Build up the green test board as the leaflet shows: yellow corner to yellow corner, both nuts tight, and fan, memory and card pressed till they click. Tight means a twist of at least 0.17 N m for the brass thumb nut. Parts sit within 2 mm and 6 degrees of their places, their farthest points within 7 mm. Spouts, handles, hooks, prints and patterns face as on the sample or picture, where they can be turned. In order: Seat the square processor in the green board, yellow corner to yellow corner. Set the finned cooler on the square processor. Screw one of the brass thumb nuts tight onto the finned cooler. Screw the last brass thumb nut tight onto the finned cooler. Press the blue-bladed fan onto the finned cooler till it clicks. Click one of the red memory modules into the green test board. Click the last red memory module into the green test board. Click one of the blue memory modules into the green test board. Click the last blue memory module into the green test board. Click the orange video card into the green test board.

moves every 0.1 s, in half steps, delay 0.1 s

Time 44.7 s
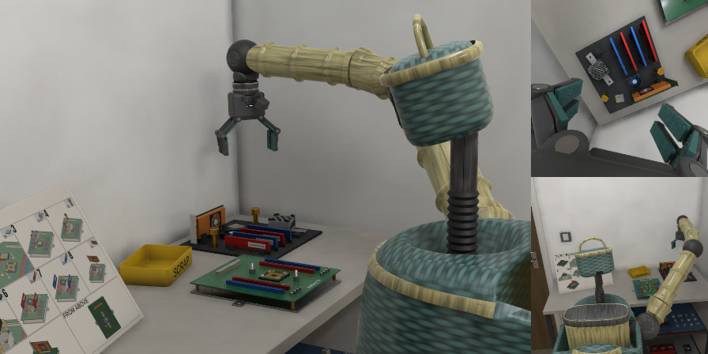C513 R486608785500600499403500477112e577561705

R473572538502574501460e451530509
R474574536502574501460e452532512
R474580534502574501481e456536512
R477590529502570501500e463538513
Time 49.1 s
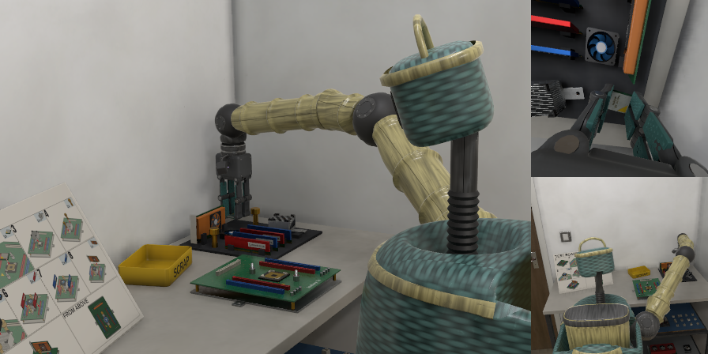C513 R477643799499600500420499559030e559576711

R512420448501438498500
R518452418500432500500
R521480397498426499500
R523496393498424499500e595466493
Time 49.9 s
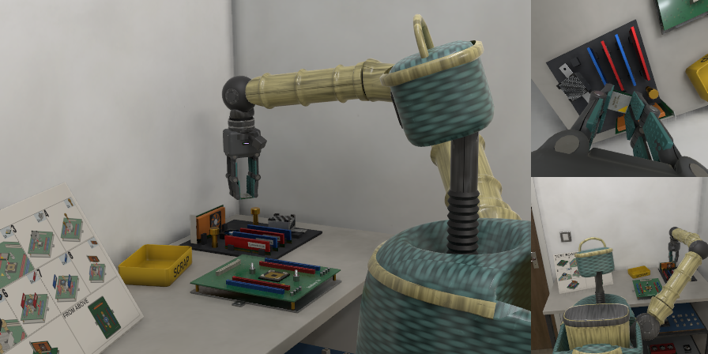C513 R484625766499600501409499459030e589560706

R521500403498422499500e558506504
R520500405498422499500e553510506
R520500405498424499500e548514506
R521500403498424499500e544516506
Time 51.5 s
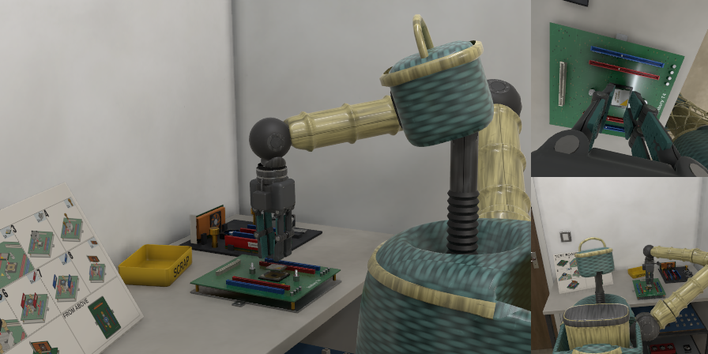C513 R501640689501600500584500445027e618573712

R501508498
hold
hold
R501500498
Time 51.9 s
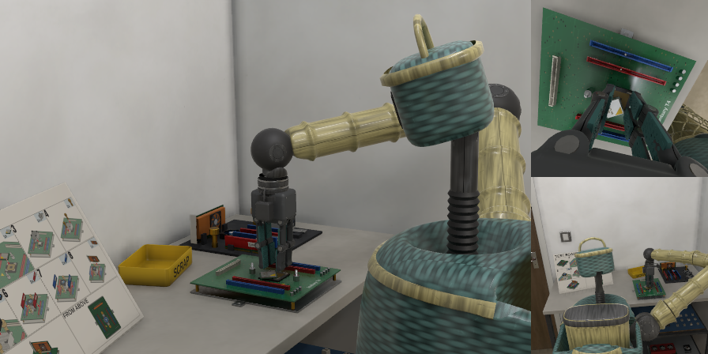C513 R501644689500600500586500450027e618574713

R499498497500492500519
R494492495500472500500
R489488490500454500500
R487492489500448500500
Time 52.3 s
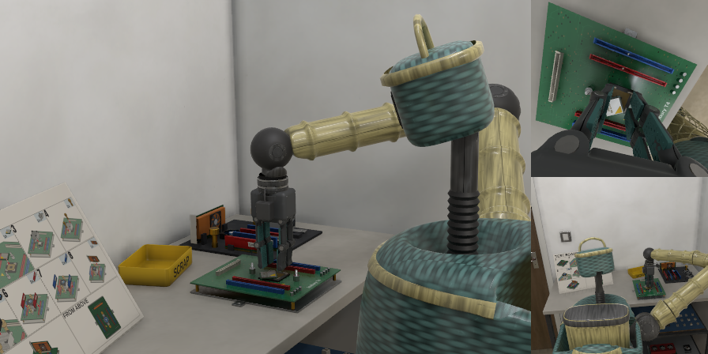C513 R501643688500600500591500458039e618574713

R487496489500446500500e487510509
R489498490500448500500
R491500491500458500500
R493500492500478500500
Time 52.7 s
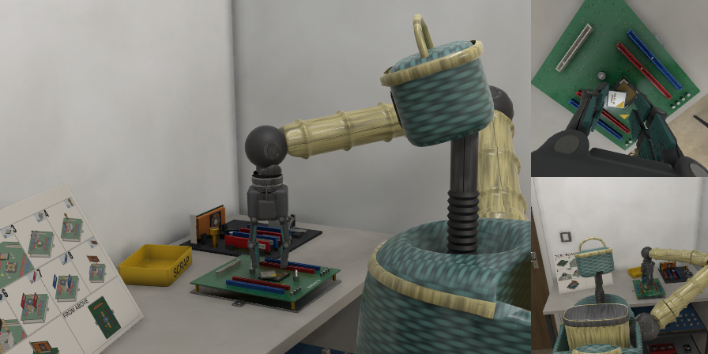C513 R498642686500600500600500497046e615576714

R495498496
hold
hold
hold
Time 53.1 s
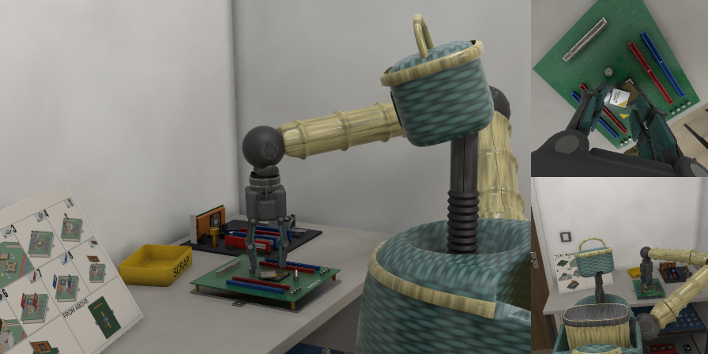C513 R497642685500600500600500507046e613575714

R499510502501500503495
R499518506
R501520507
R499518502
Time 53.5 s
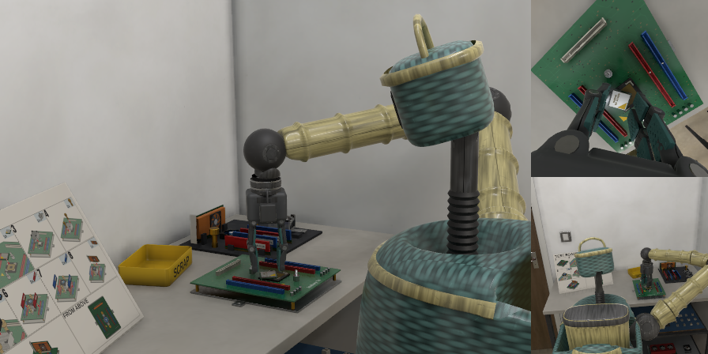C513 R497644686499600500600501507041e614576715

R498512499
R500504500
hold
hold
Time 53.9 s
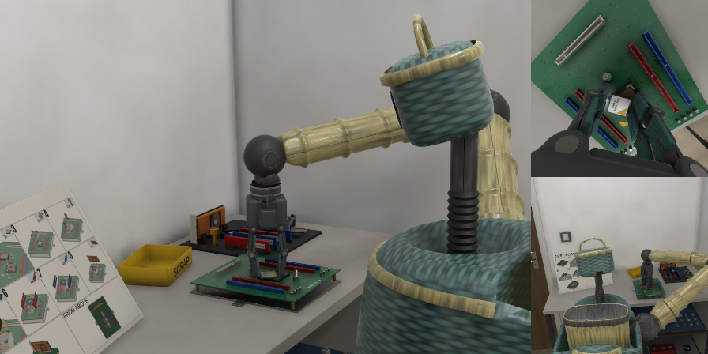C513 R497647687499600500600501507041e614577715

hold
R499500497
R499502497
hold
R500502500
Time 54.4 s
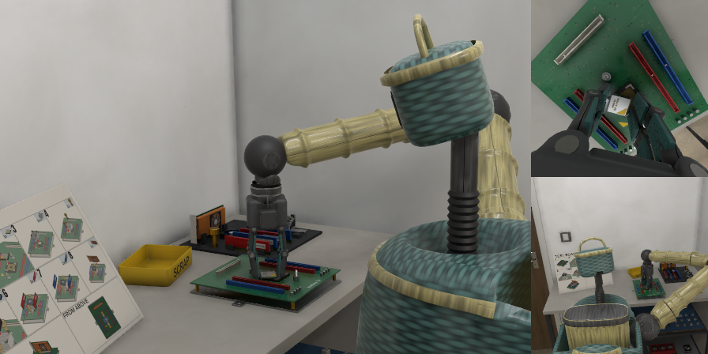C513 R497647686499600500600501507041e614577715

R500502500
hold
R499502497
hold
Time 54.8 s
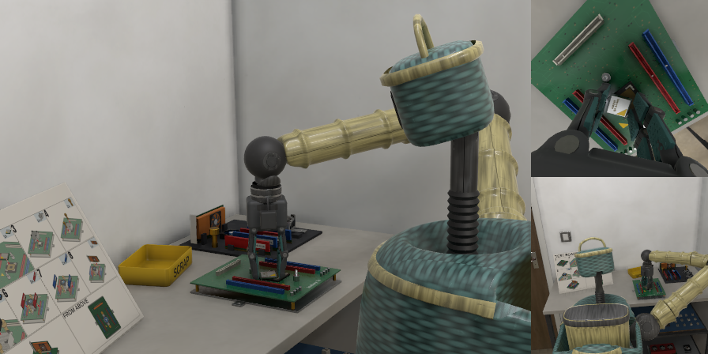C513 R497648687499600500600501507041e614577715

R500502500
R500500500
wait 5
R500498500
R500498500500500500486
hold
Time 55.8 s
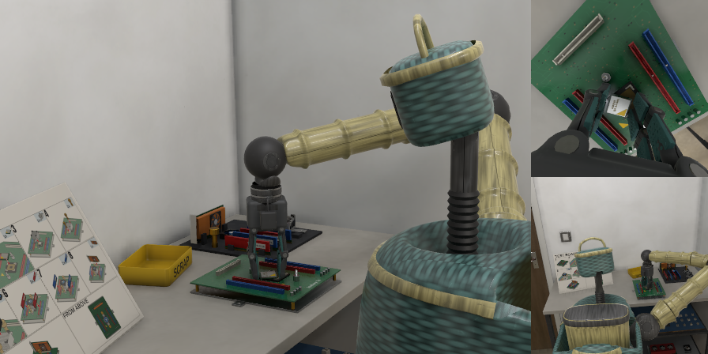C513 R497648687499600500600501507041e614577715

hold
hold
hold
hold
R500486500500520500500
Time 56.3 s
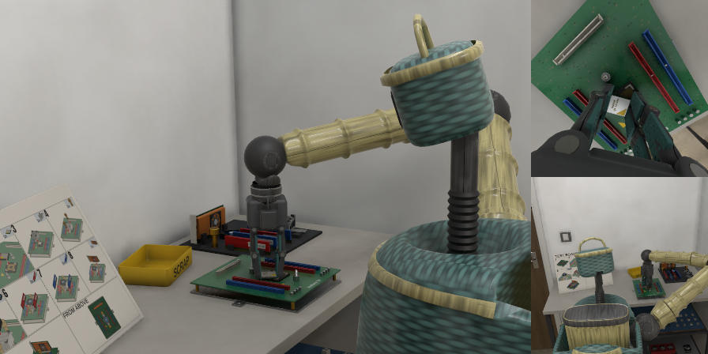C513 R497647687499600500600501507031e614577715

R502470501500542500500
R509468504501554498500
R517478511501560498500
R517500511499556497500e518498495
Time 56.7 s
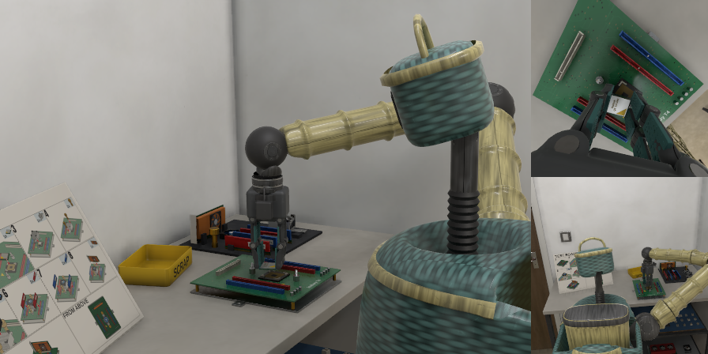C513 R499642687499600500597501475031e615574713

R513514509498544499500e511506501
R506514505500524500500e506504501
R503504499
hold
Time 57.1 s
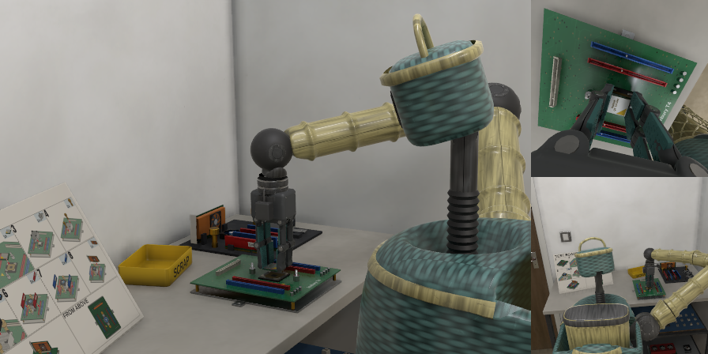C513 R501644689500600499587500450031e618574713

R498500499500500500500
hold
hold
R500502500
R500506500501502498500
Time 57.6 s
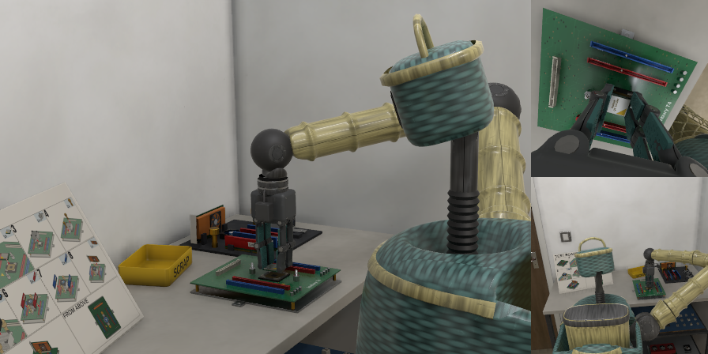C513 R501644689500600499587500450030e618574713

R500510500
R499512497
R499512497
R500510500
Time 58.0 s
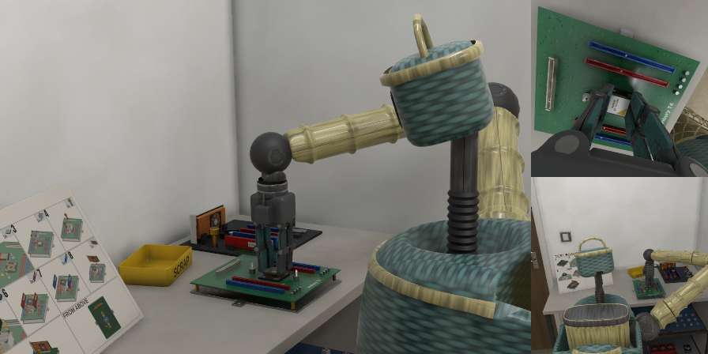C513 R501646689501600500586499449030e618574713

R500506500
hold
hold
R501500498500500500510
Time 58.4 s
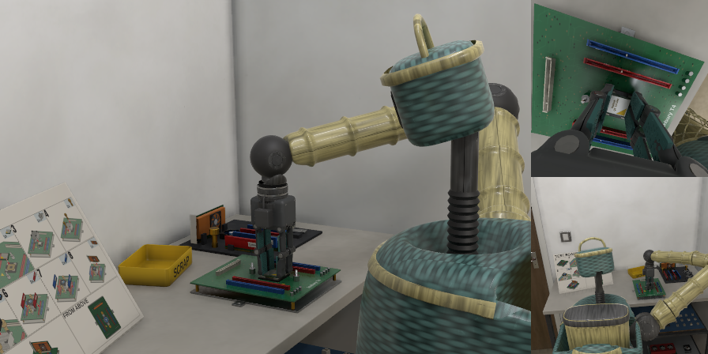C513 R501648689500600500586500449030e617574713

hold
hold
hold
R498498499
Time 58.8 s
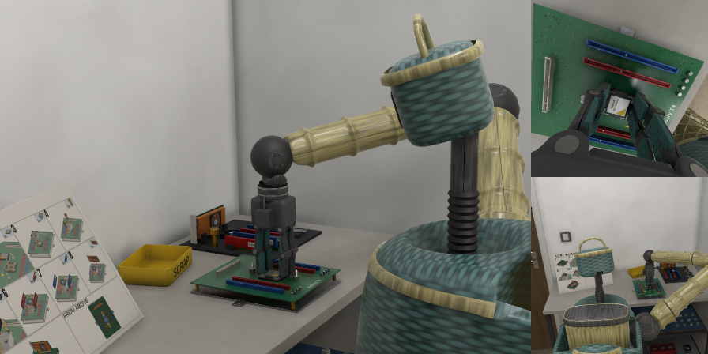C513 R501648689500600500586500449041e618574713

hold
hold
hold
R500476500
R501450503500498500531
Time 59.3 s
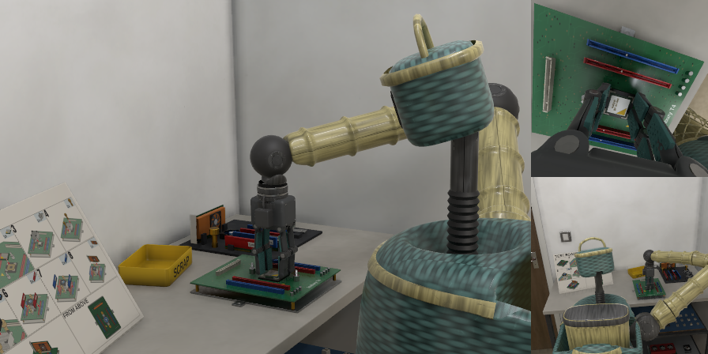C513 R501648689500600500586500449041e618574713

R500426513e513490491
R500422536500498500500e514494494
R502446572500496500500e515508501
R505476603500494500500e515522510
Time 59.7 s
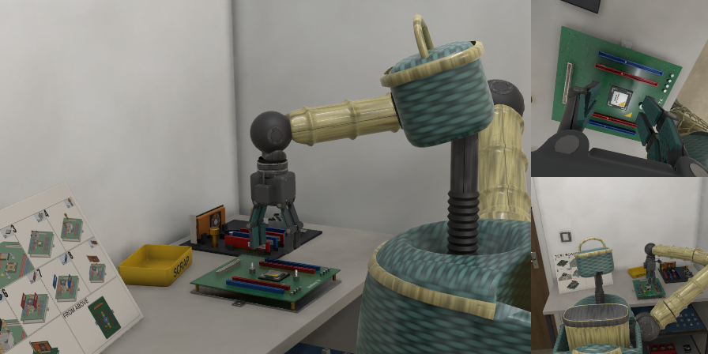C513 R501634693500600500587500450072e620572711

R506498621500494500500e511530514
R506502625502494501500e505526513
R506500621503494499500e499522511
R506500621503492499500e493518510
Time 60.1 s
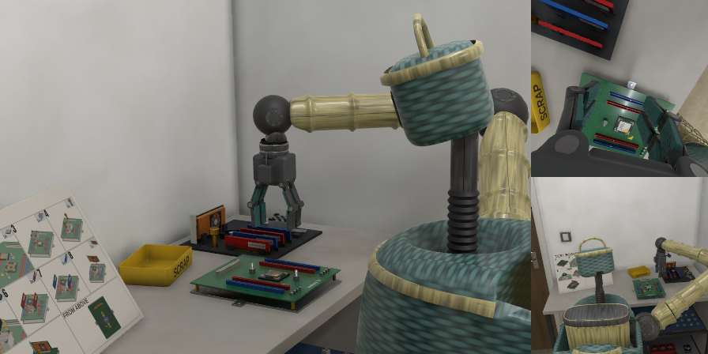C513 R502631718499600499589500454072e623578714

R505502622503492499500e488516510
R507502623503494499500e484512510
R507502623502494501500e478508509
R507502623502494501500e471506508
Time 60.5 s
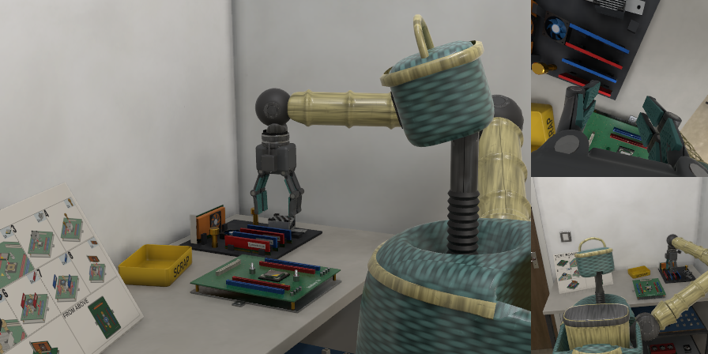C513 R504630745500600499591500459072e620581716

R507502623503494499500e464506509
R504504620503494499500e457506510
R502518610e459512511
R504534593504496500500
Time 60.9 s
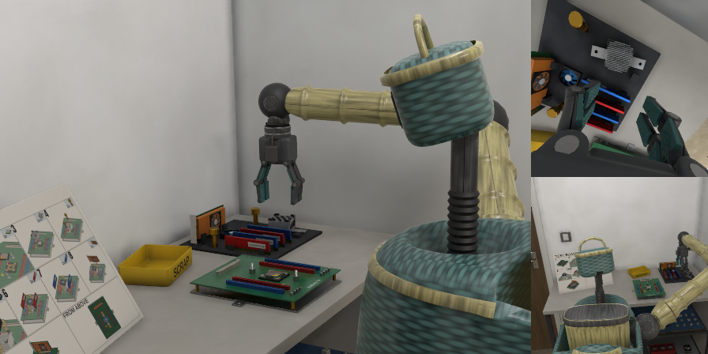C513 R505631772500600499593499464072e612582718

R503546557
R501546521
R501528503502498501500
hold
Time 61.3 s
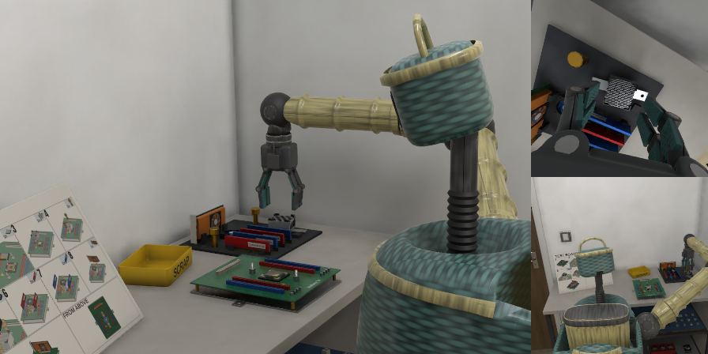C513 R506640785500600499594500465072e607586720

hold
hold
hold
R501514503
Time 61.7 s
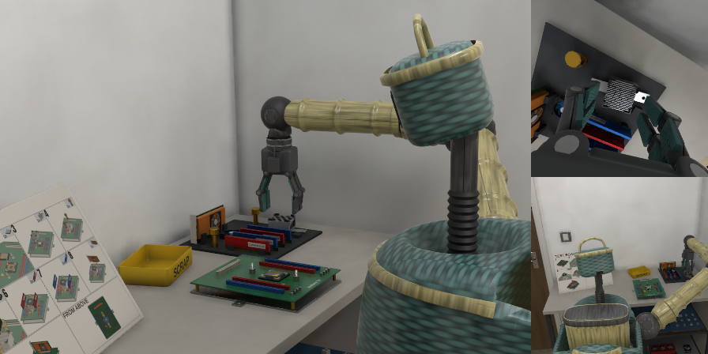C513 R506641785500600500594500466072e608586720

R503530504
R501538503
R500532500
R499518497
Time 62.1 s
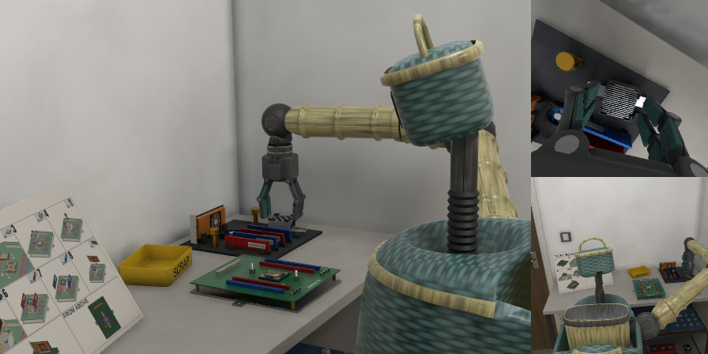C513 R506646786500600500594500466072e608588721

R501508498
hold
hold
R498498499500500500477
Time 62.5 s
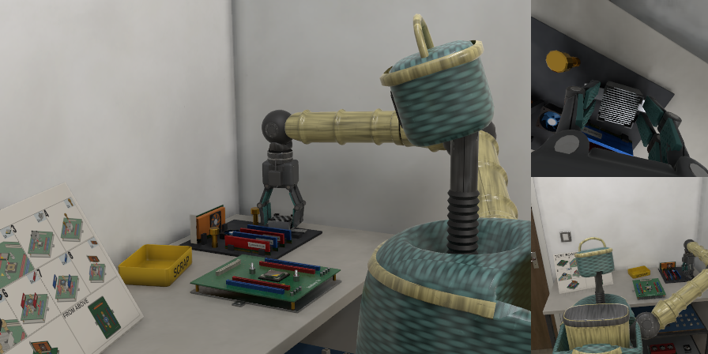C513 R506649786500600500594500466072e608589721

hold
hold
hold
hold
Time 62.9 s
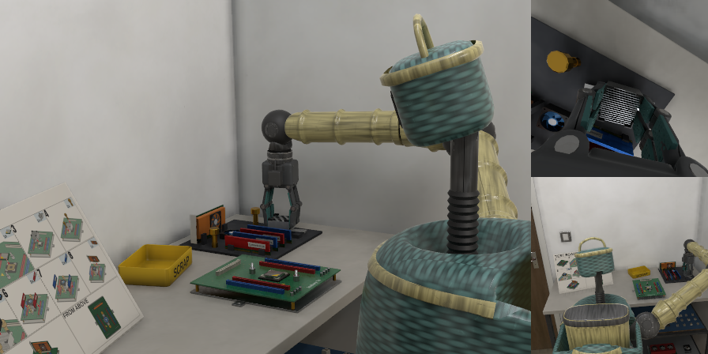C513 R506649786500600500594500466053e608589721

hold
R500476496
R500452491500502500500e503488495
R498428472e506480492
R496420449501504498500e513472486
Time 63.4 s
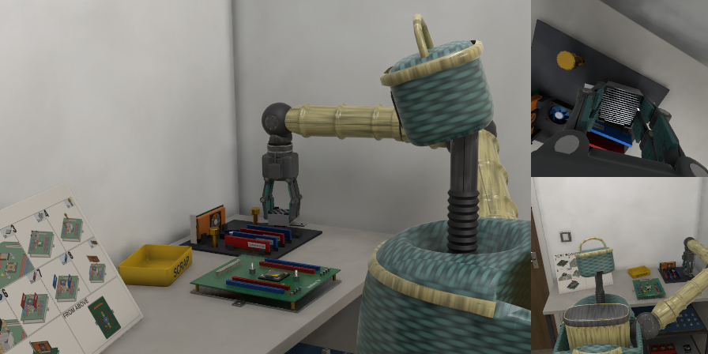C513 R506643785499600500594500465053e608588721

R493434419501506498500e525474485
R491460395500506500500e535484488
R494484386500504500500
R493496383498506499500
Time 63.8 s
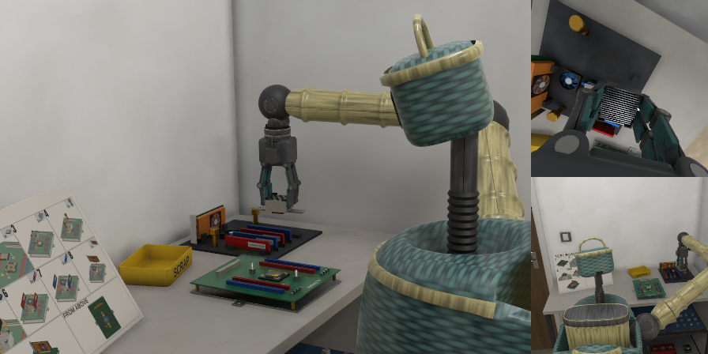C513 R505631766500600501592501462053e614583718

R492498380498506499500
R491498378498506499500e523496494
R493498378497508501500
R494500381497508501500
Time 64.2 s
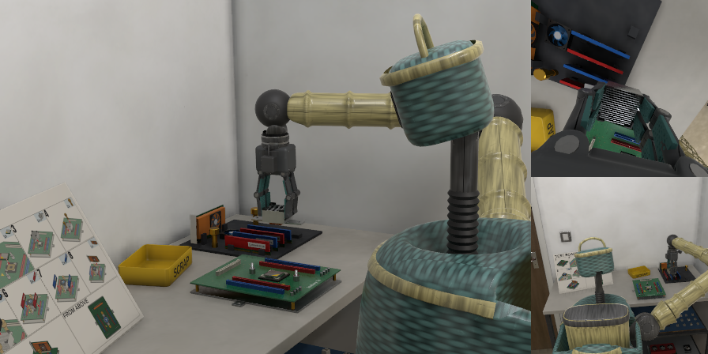C513 R503631740500600502590501457053e621581716

R492498380498506499500
R493498378498506499500e498482490
R492498380498506499500e495482491
R494502381497506501500
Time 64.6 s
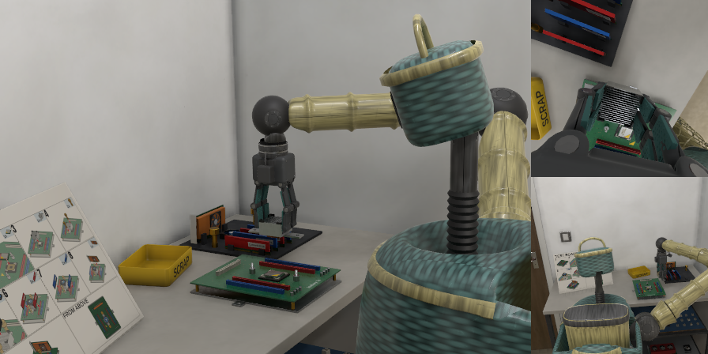C513 R502631714500600502588501453053e622577713

R492508385497504501500
R492514394498504499500
R494524426
R497530461e488504505
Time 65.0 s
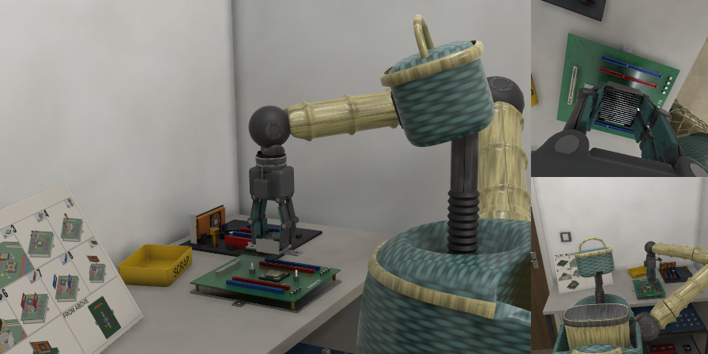C513 R500634691500600502586501450053e619570710

R499522484e496510507
R501508494
R500500496
hold
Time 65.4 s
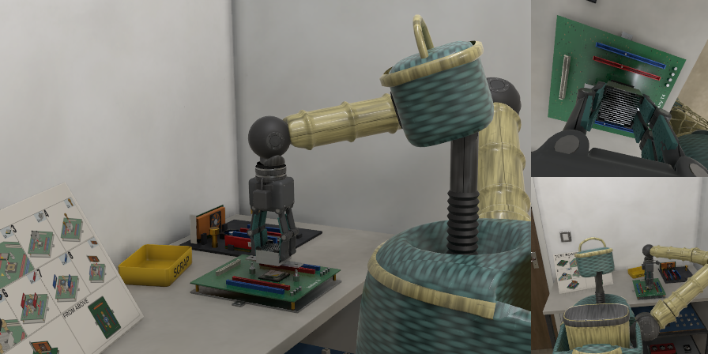C513 R500637688500600501586500450053e618571711

hold
hold
R499500497500502500500
R499504497
